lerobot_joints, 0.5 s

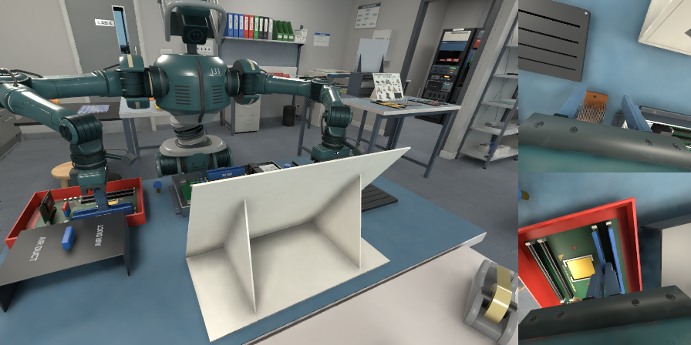R joints 92 67 -101 107 -92 81 -50, 426 -333 38, -1 0 -100, 100 0 -1, 5. L joints 91 45 -97 78 -88 84 33, 542 289 56, -1 0 -100, 0 -100 0, 63. Torso joints 400. Base. Camera 1068 -214 419, -80 40 -44, 43 90 5
{"right_j1.pos": 91.5, "right_j2.pos": 67.2, "right_j3.pos": -101.0, "right_j4.pos": 106.8, "right_j5.pos": -91.7, "right_j6.pos": 81.2, "right_j7.pos": -50.2, "right_grip.pos": 4, "left_j1.pos": 90.6, "left_j2.pos": 45.0, "left_j3.pos": -96.8, "left_j4.pos": 78.1, "left_j5.pos": -87.9, "left_j6.pos": 84.4, "left_j7.pos": 32.8, "left_grip.pos": 58, "t1.pos": 400.2, "forward.pos": 0.0, "left.pos": 0.0, "turn_left.pos": 0.0}

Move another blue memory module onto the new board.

{"right_j1.pos": 95.6, "right_j2.pos": 67.5, "right_j3.pos": -97.6, "right_j4.pos": 107.8, "right_j5.pos": -88.2, "right_j6.pos": 87.5, "right_j7.pos": -49.8, "right_grip.pos": 0, "left_j1.pos": 90.6, "left_j2.pos": 45.0, "left_j3.pos": -96.8, "left_j4.pos": 78.0, "left_j5.pos": -87.9, "left_j6.pos": 84.4, "left_j7.pos": 32.8, "left_grip.pos": 58, "t1.pos": 400.2, "forward.pos": -0.1, "left.pos": 0.2, "turn_left.pos": 0.0}
